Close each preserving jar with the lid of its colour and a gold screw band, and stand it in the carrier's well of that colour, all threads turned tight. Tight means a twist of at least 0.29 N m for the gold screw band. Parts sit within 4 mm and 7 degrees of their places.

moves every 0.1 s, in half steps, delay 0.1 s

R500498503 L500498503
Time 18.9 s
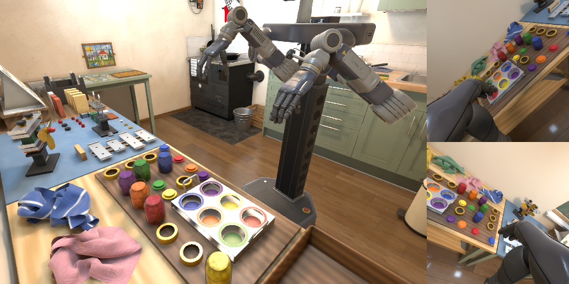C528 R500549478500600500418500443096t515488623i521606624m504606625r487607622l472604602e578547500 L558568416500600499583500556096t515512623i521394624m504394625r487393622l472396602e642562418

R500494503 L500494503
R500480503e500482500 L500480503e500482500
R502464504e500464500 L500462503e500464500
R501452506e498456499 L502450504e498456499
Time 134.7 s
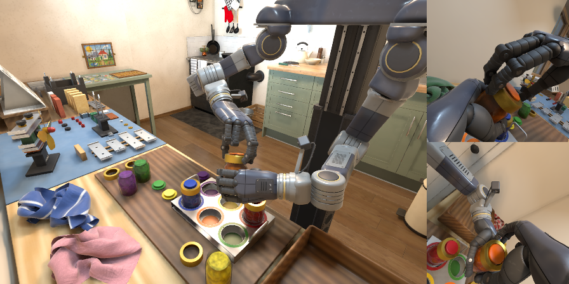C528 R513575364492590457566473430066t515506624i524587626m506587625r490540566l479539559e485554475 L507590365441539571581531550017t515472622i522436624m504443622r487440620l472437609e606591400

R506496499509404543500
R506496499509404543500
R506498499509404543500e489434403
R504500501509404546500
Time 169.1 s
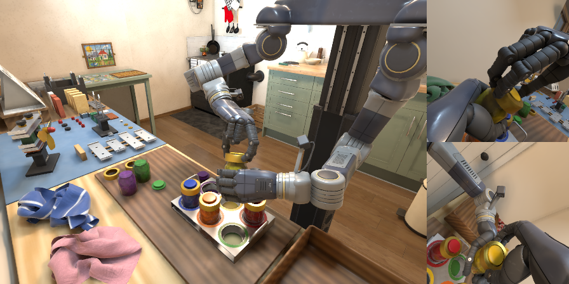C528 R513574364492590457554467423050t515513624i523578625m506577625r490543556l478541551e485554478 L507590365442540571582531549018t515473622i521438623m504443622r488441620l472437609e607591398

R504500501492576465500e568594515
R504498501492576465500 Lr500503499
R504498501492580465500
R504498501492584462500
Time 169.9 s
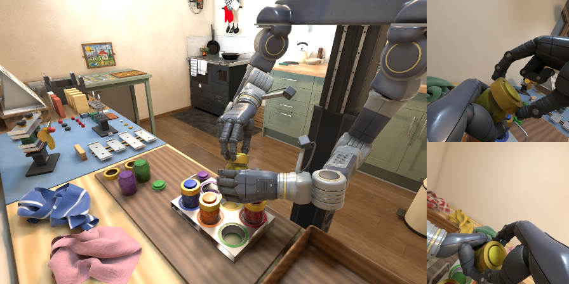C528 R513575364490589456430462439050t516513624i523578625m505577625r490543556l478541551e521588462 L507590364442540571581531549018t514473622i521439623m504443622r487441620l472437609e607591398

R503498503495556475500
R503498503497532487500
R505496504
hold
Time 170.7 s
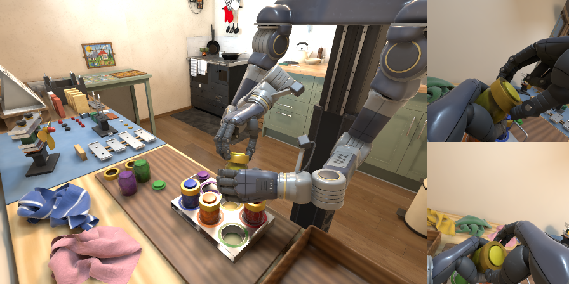C528 R513575364489590457412471462051t515513624i524578625m506578625r490543556l478541551e520587452 L507590364442540571581531549017t514473622i521439623m504443622r487441620l472437609e607591398

R503498503t500498500i500502500m500502500
R503498503500498500500t500497500i499503500m500503500
R503498503502494501500t500496500i499504500m500503500
R503498503502486507500t500493500i500509500m500508500r500498504l500499501
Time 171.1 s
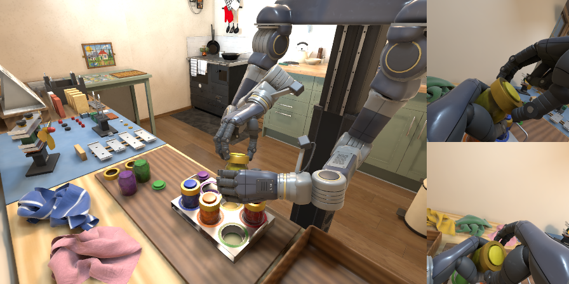C528 R514575364490590457412472461057t515509624i523582625m506581625r490543556l478541551e520587453 L507590364442539571581531550017t514473622i521439623m504443622r487441620l472437609e607591398

R502500501504472514500t500496500i500506500m500506500r500499504l500498505e500506531
R502500501507448524500t500499500i500502500r500498507l500499504
R502500501506428533500i500499500l500499503e508506576
R502498501505416538500r500500503l500500502
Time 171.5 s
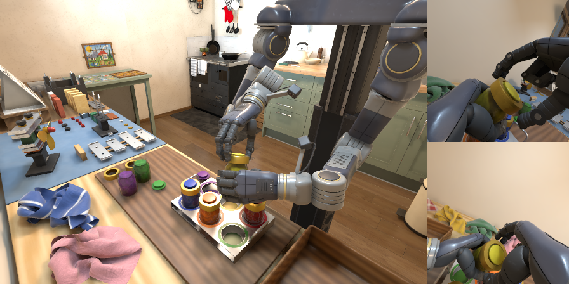C528 R514575364491590457438461431066t515506624i523587625m506587625r490541562l478540555e521588464 L507590364442539571581531550017t514473622i521439623m504443622r487441620l472437609e607591398

R502496501505412541500r500500502e435462573
R502498501505414541500r500500502l501500502
R502500501508418538500
R502500501508420535500r500500502l500500502
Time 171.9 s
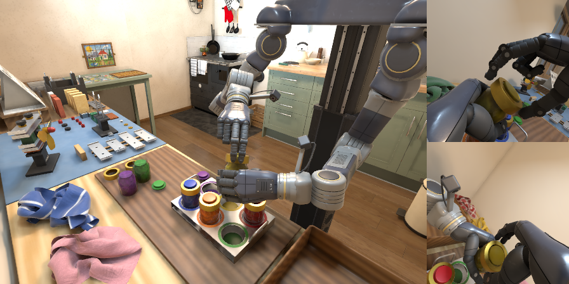C528 R514575364491590457505457410066t515506624i523587625m506587625r490541565l479540557e501575477 L507590364442539571581531550017t514473622i521439623m504443622r487441620l472437609e607591398

R502500501508422535500m501500500l500500502
R500498500506422536500e424396489
R501496498506420536500
R504496498508416538500 Lt505475492
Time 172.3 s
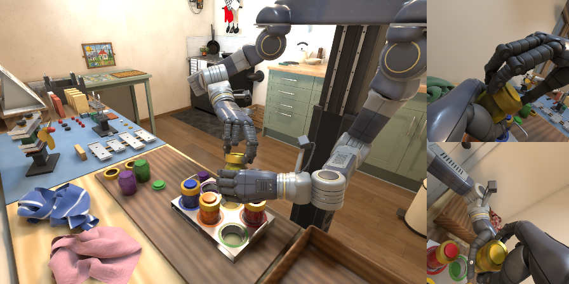C528 R513575364492590457565472430066t515506624i523587625m507587625r490541566l478540559e484552476 L507590364442539571581531549017t514473622i521439623m504443622r487441620l472437609e607591398

R507496498508410540500
R506496499507404542500
R506498499507402545500e482442402
R506498499508402548500
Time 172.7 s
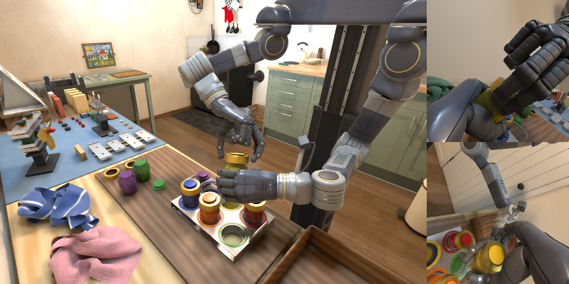C528 R514575364494590458598498482066t515506624i523587625m507587625r490541566l478540559e479545463 L507590364442539571581531550017t515473622i521439623m504443622r487441620l472437609e607591398

R504498501508400548500e500432399
R503498503509400546500
R503500503510406544500e518440411
R503500503510412542500
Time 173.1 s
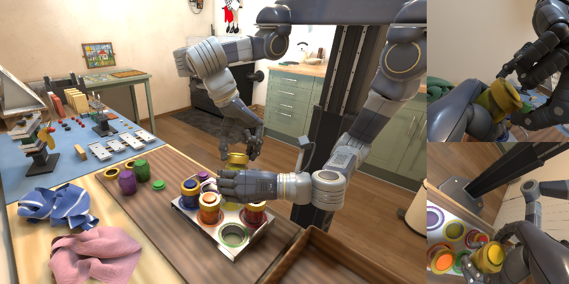C528 R514575363494591458579530554066t515506624i523587625m507587625r490541566l478540559e479531442 L507590364442539571581531550017t515473622i521439623m504443622r487441620l472437609e607591398

R502498501506428536500t500502500i500498500m500499500
R502498501504452524500t501507500i500496500m500497500r500500498l500500499e514472467
R502500501503474513500t500502500i500499500m500499500r500499500l500499500
R500500503501490506500m500499500 Lt503475493r501504499
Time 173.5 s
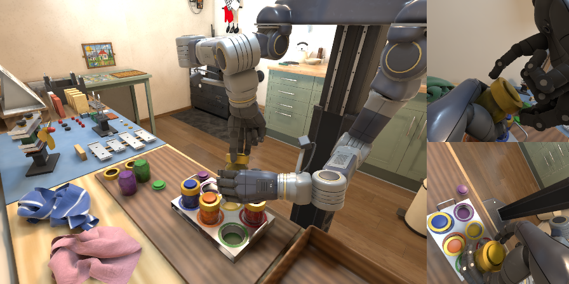C528 R514575363493591459535540584060t515510624i523584625m507585625r490541565l478539559e483521429 L507590364442539571581531549017t515473622i521439623m504443622r487441620l472437609e607591398

Rt500498500r500500501
R502500501500500500500
hold
R503498503
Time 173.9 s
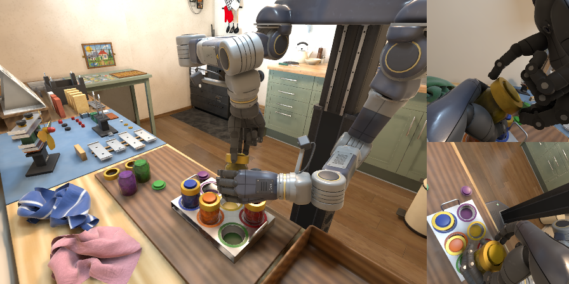C528 R514575363492591460534541585062t515509624i523585625m507585625r490540566l478539559e483521429 L507590364442539571581531549018t515473622i521439623m504443622r488442620l472437609e607591398

Rt500502500i500499500m500499500
R499498502t500509500i500496500m500496500r500500499l501501499
Rt500507500i500493500m500494500r499500500l501500500
Rt500507500i500488500m500488500
Rt500498500i500492500m500488500l500500501
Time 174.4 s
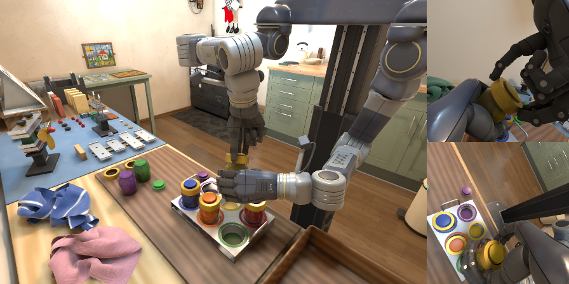C528 R514575363492591459534541585053t515512625i524580625m507580625r490540566l479539559e483521429 L507590364442539571581531550018t515473622i521439623m504443622r488442620l472437609e607591399

Rt501507500i500498500m500498500
Rt502523497i499494499m499495498r501500497l500501498
Rt503537492i499489498m499490496
R502498501498510496500t503536490i499485497m499486495l501500497
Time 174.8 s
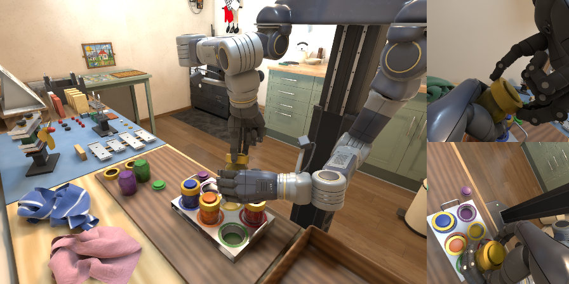C528 R514575363492591459534541585051t514514625i524580625m506580625r490540564l479540558e483521429 L507590364442539571581531549018t515473622i521439623m504443622r488442620l472437609e607591398

R502498501497528487500t504536490i498481497m500482495r500500497l501501498
R502500501495548478500l501501498e486526533
R502500501493568468500r500500497l500500498
R500500503492580462500r500500497l500500498e481544562
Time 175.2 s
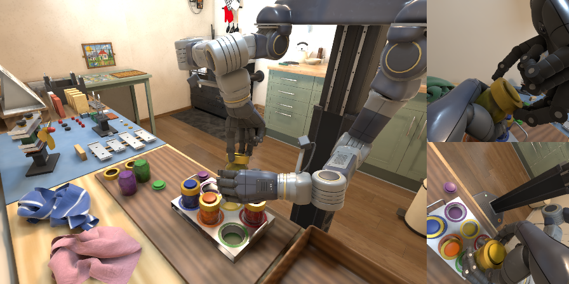C528 R514575363492591459561537571050t514515624i524580625m507580625r490540562l479540556e482524432 L507590364442539571581531549018t515473622i521439623m504443622r488442620l472437609e607591398

R500500503490582461500
R502498501490582461500r500501497l500501498e489552576
R502498501492582462500
R502500501492582462500e502556582
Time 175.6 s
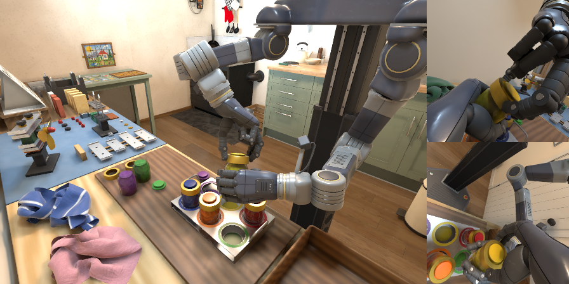C528 R514575363493590458599512509050t514515624i524580625m507579625r491541558l479541553e478537452 L507590364442539571581531549018t514473622i521439623m504443622r488441620l472437609e607591398

R502500501490582461500r499501498l500501498
R502500501490582461500e517552581
R502500501492582462500
R502500501492582462500r500502499
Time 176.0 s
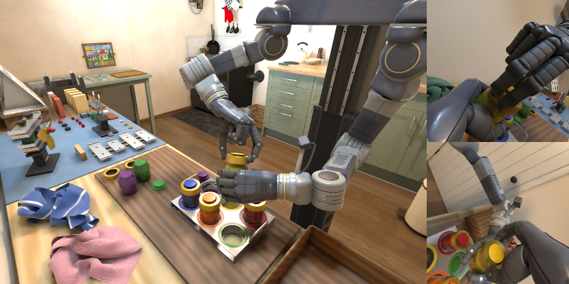C528 R513575363493590456588485456050t515515625i524580625m507579625r490542556l478542551e480547466 L507590364442539571581531549018t514473622i521439623m504443622r488441620l472437609e607591398

R502500501492578462500
R502500501494576464500
R503502500495574465500
R503500500494574467500
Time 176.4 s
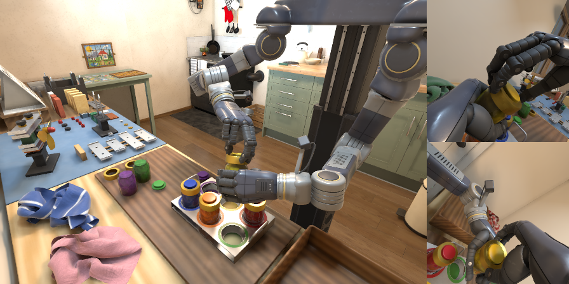C528 R513575363493589456535461415050t515515625i524580625m507579625r490543556l478542551e489560480 L507590364442539571581531549018t515473622i521439623m504443622r488441620l472437609e607591398

R503500500494578464500
R501500498494580464500
R502500501494582464500
R502500501495582462500
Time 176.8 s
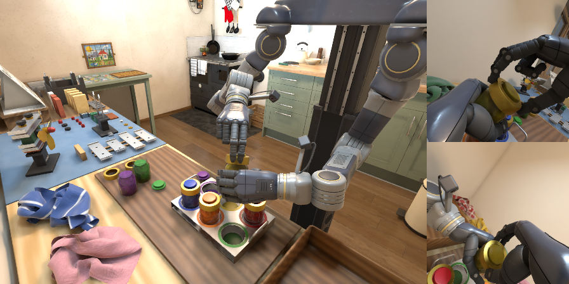C528 R513575363492589455479454414050t515514625i524579625m507579625r490543556l478542551e506579476 L507590364442539571581531550018t515473622i521439623m504443622r488442620l472437609e607591398

R502502501495574465500
R500502503497562472500
R500502503497556475500
R502500501496552476500
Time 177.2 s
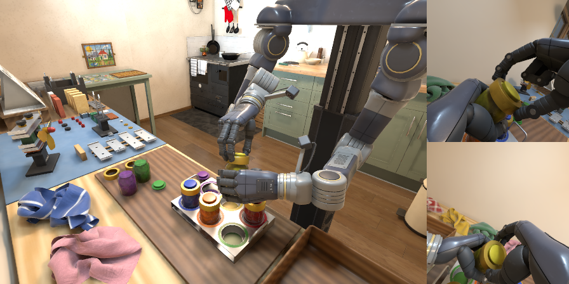C528 R513575363491589456429463440050t513514624i524579625m507579625r490543556l478542551e523589463 L507590364442539572582530549018t516474622i521439623m504443622r488442620l472437609e607591398

R502500501497534485500 L503498500499498502500
Rt511536490
R500498503
Rt515537491m498482495 L502496501
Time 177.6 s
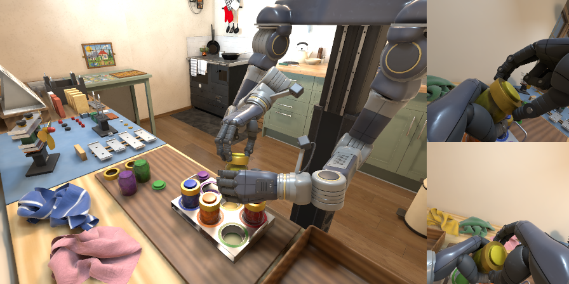C528 R514575363490589456416469456049t508514624i525578626m508579625r490543556l478542551e521588455 L507590364443540572582530549018t516474622i521439623m504443622r488442620l472437609e607591398

Lt502479495i500509498
R500500503502498501500t515537490e490496502 Lt501492498i500503499r500501500
R500500503502492504500 L504496498t500501500i500499500m500499500r500499500l500499500
R500500503503490505500t515537490 Lt500502500i500499500m500498500r500498500l500498500
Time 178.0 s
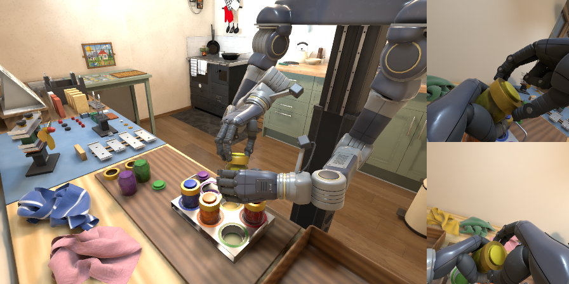C528 R513575363490589456418467453050t512514624i524578626m507579625r490543556l478542551e520588457 L507590364443540572582530549021t515475622i521437623m504443622r488442620l472437609e607592397

R502498501502490504500 Lt500502500i500498500m500496500r500496500l500496500
R503498500502494501500t507538489m499485495 Lt500502500i500497500m500495500r500496500
R502498501t501538489m500487496 Lt500511501i500486501m500482502r500480501l499485501
Rt498538489i499482496 Lt500522501i500473501m500474503r500474502l500473499
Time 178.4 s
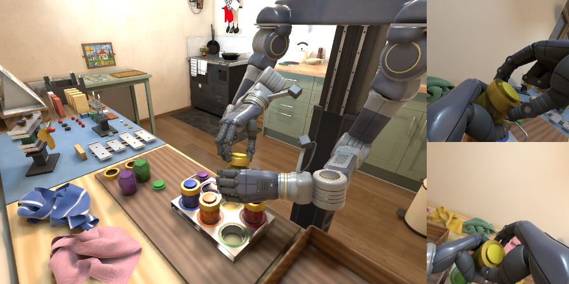C528 R513575363490590457421467448049t523514625i523579626m505576625r490543556l478542551e520588458 L507590364442539571581531550032t515480623i521432624m504435622r488435620l472431610e607591398

Rt497537490 Lt500525501i500474501m500478503r500477502l498472497
Lt500513501i500485501m500483502r500485500l502485497
Rt498536490 L503498500t500502500i500496500r500492499
L510496490m500494500
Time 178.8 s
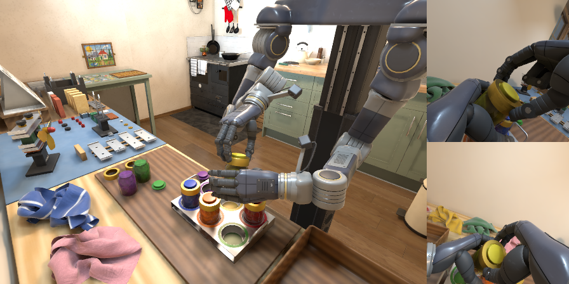C528 R513575363490590457421467448050t519514625i523579625m506577625r490543556l478542551e520588457 L507590364441539571581531550078t515502624i521407625m504411626r488411622l471406607e607591399

R502496501502498501500 L522492477t500498500
R502496504505492504500 L544484453
R501494508508484506500 L563476430
R499492514516468508500t500536490m500485496 L575470414
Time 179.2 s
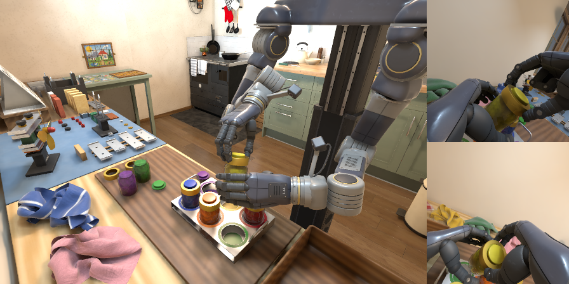C528 R513575364491591460425467442050t517514624i523579625m506578625r490543556l478542551e519587458 L516586354441540571581531550076t515499624i521408625m504407625r488408621l473406607e610593391

R496492520527452512500 L582468407
R495504525531440513500e448472522 L584466404499500502500
R496522527532434511500e451470532 L584466404
R494546529533432507500 L579470413e558484413
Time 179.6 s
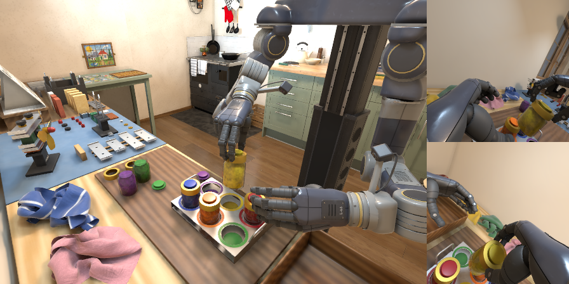C528 R512577369496598479460479411050t515514624i524579625m506578625r490543556l478542551e509582463 L534579332441540570581532550076t515499624i521408625m504407625r488408621l473406607e621593372

R496568527532434503500 L572472422502500501500e551480425
R498574522524446499500 L553478442e534482445
R499570517515462497500 L531486466
R500552510510478498500 L514494486
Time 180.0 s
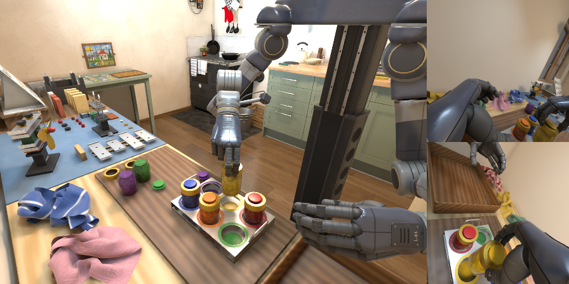C528 R511593375500600497500497400050t515514624i524579625m506579625r490543556l478542551e507580470 L546574318441539570580532550076t515499624i521408625m504407625r488408621l473406607e629589360

R501532506
R502514504500498500500 L500500503
hold
hold
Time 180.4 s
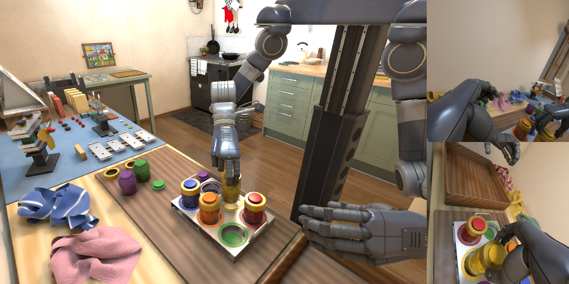C528 R511598375501600499504499400050t515514624i524579625m506579625r490543556l478542551e509581471 L546574318441539571580532550076t515499624i521408625m504407625r488408621l473406607e629589359

hold
hold
R502496501
R502494501
hold
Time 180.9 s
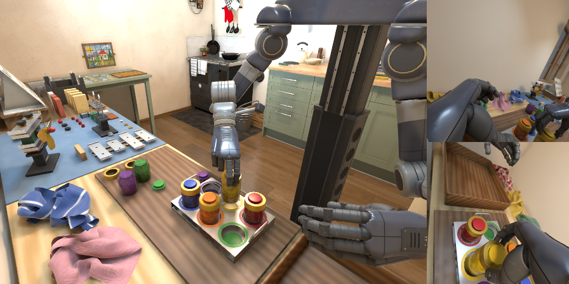C528 R511598375501600499504499400050t515514624i524579625m506579625r490543556l478542551e509581471 L546574318441539571580532550076t515499624i521408625m504407625r488408621l473406607e629589360

hold
Rt501536490m500484495
hold
R502500501
R503504503499500502500
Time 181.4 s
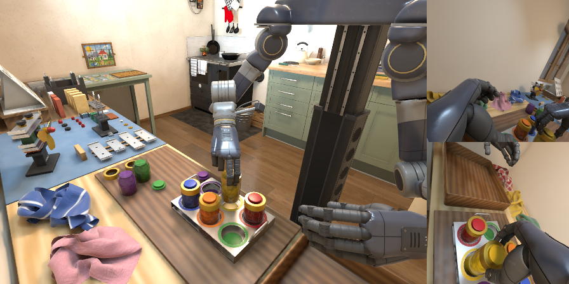C528 R511598375501600499504499400050t513515624i524579625m506579625r490543556l478542551e509581471 L546574318441539571580532550076t515499624i521408625m504407625r488408621l473406607e629589360

R505510504
R505512504
R502516504
R500518503
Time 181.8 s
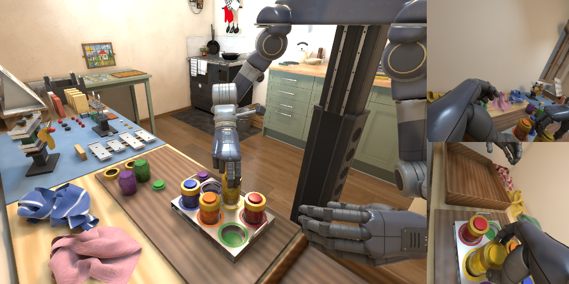C528 R512601375500600499504498400050t513515624i524579625m506579625r490543556l478542551e512583472 L546574318441539571580532550076t515499624i521408625m504407625r488408621l473406607e629589360

R502518501
R502518501
R500518503t504535490m500483495
R500514503
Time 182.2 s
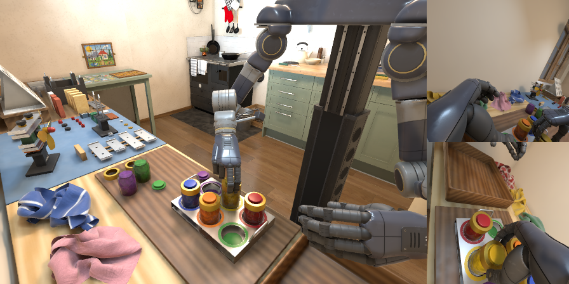C528 R512606375500600499504499400050t513515624i524579625m506579625r490543556l478542551e515584473 L546574318441539571580532550076t515499624i521408625m504407625r488408621l473406607e629589360

R500508503
hold
Rt505536491
hold
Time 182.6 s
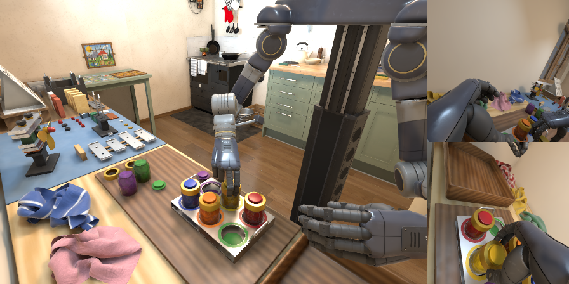C528 R511607375500600498504498400050t513514624i524579625m506579625r490543556l478542551e516585474 L546574318441539571580532550076t515499624i521408625m504407625r488408621l473406607e629589360

hold
hold
hold
R503502503
hold
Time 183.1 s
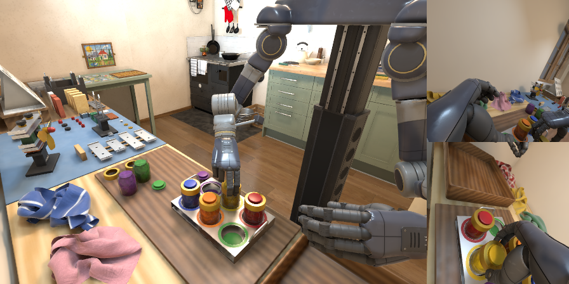C528 R511607375500600498504498400050t514514624i524579625m506578625r490543556l478542551e516585474 L546574318441539571580532550076t515499624i521408625m504407625r488408621l473406607e629589359

hold
Rt504530494i498486498m500487497
R502500501t501512499i499495500m500495499
Rt500499500i500501500m500501500
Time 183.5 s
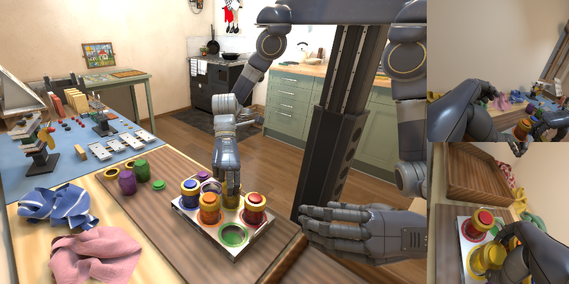C528 R512607375500600498504498400051t514513625i523579625m506578625r490543556l478542551e516585474 L546574318441539571580532550076t515499624i521408625m504407625r488408621l473406607e629589359

R502498501t500498500i500502500m500502500
Rt500498500i500503500m500503500
R500498503t500497500i500504500m500504500
R500492503t500492499i500508500m500508500r500499502l500500502
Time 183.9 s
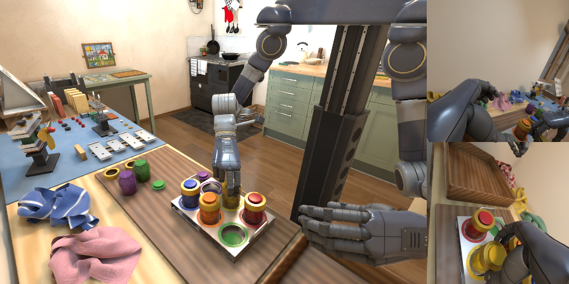C528 R512607375500600498504498400056t514510625i523581625m506581625r490543556l478542551e515585473 L546574318441539571580532550076t515499624i521408625m504407625r488408621l473406607e629589359

R502484501t500498499i500502500m500502500r500498506l501498505
R502472501t501501500i500499500r500498504l500498503
R496460505t501504500r500498507l501498505
R481456510500498500500l500499504
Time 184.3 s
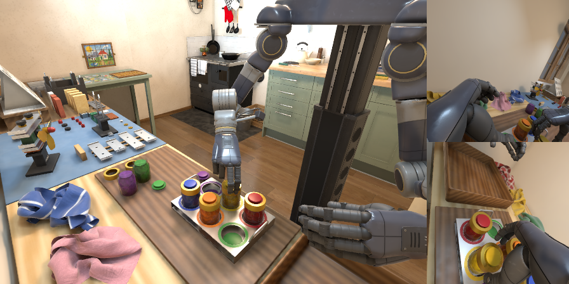C528 R511601375500600498504498400061t515508624i523584625m506584625r490541561l478540555e512583472 L546574318441539571580532550076t515499624i521408625m504407625r488408621l473406607e629589359

R465458518500496500500t500502500r500499505l501499504
R438470529500494500500e466476519
R413482540500492500500e470474530
R397494547500490500500e476476532
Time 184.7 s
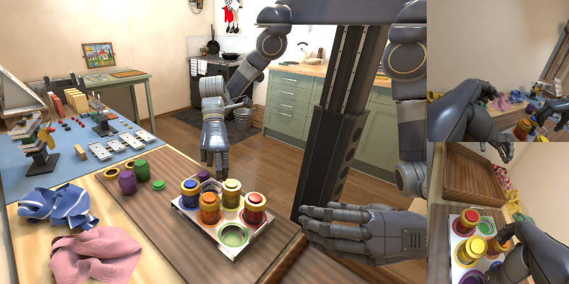C528 R498595381500600499508499400059t515510624i524584625m506584625r490540566l479539559e505578476 L546574318441539571580532550076t515499624i521408625m504407625r488408621l473406607e629589359

R390506549500490500500e480476530
R390526549500490500500e484480526
R390544549500490500500
R391562548500490500500
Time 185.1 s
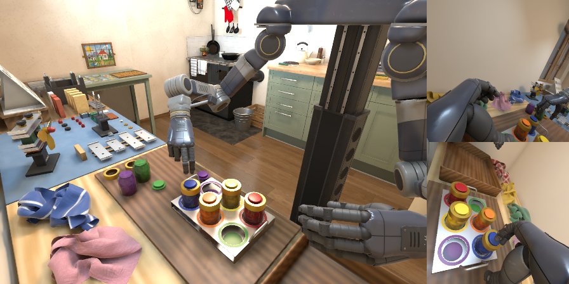C528 R473600392501600499516498401059t515510624i524584625m506584625r490540566l479539559e502574481 L546574318441539570580532550076t515499624i521408625m504407625r488408621l473406607e629589360

R394574548499490502500
R412576541500490503500
R432568532500492503500
R458550520
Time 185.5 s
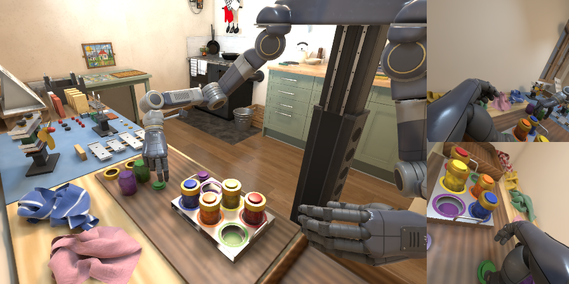C528 R453616400501600498523498403059t515510624i524584625m506584625r490540566l479539559e498571479 L546574318441539570580532550076t515499624i521408625m504407625r488408621l473406607e629589360

R481530510502498501500
R493512505
hold
hold
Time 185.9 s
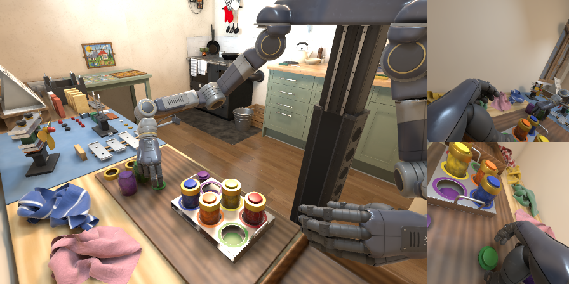C528 R450621402500600499524499403059t515510624i524584625m506584625r490540566l479539559e498571478 L546574318441539571580532550076t515499624i521408625m504407625r488408621l473406607e629589360

hold
hold
R503498500
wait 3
R503510500
R503522500497500500500
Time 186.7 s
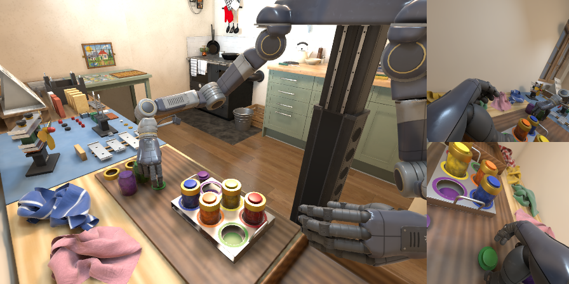C528 R451621401500600499524499403059t515510624i524584625m506584625r490540566l479539559e498571477 L546574318441539571581532550076t515499624i521408625m504407625r488408621l473406607e629589360

R503526500
R502524501e498500496
R502518501
R500510503t500504500i500496500m500496500
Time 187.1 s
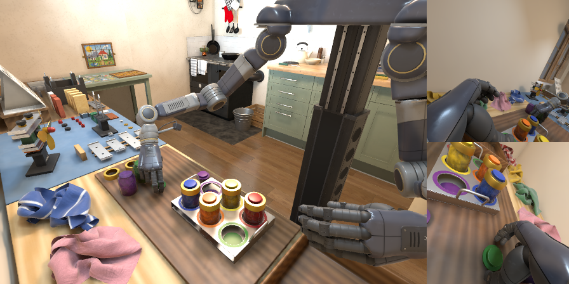C528 R450627401500600498524498403059t515510624i524584625m506584625r490540566l479539559e498572477 L546574318441539570581532550076t515499624i521408625m504407625r488408621l473406607e629589360

R502504501t500505500i500490500m500490500
R502504501i500495500
Rt500505500i500495500m500495500
Ri500497500m500497500
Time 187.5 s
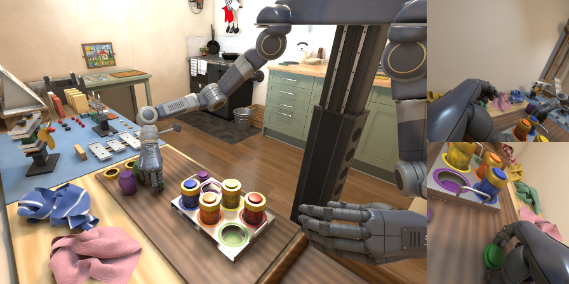C528 R450627401500600498524498403049t515512624i524577625m506575625r490540566l479539559e498572477 L546574318441539570580532550076t515499624i521408625m504407625r488408621l473406607e629589360

Rt500505500
hold
Rt500501500m500501500
R503502500t500506500i500498500m500499500
R503494500t500511499i500496499m500496499r500500497l500501498
R503482500t500512499i500495499l501500497
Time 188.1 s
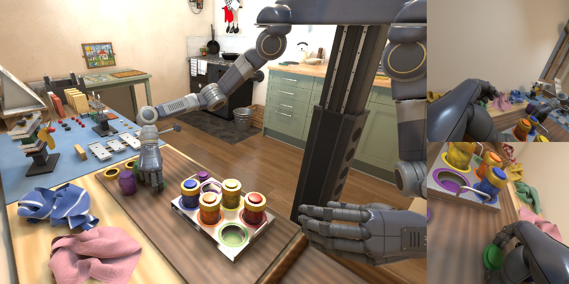C528 R450627401500600498524498403046t515512624i524574626m506574625r490540566l479539559e498572477 L546574318441539571580532550076t515499624i521408625m504407625r488408621l473406607e629589359

R502458501t500511499i499493499m500494499r500500497
R502436504r500500497l501500497
R499424504t501510499r500500497
R495418506t501511499l500500498e476472511
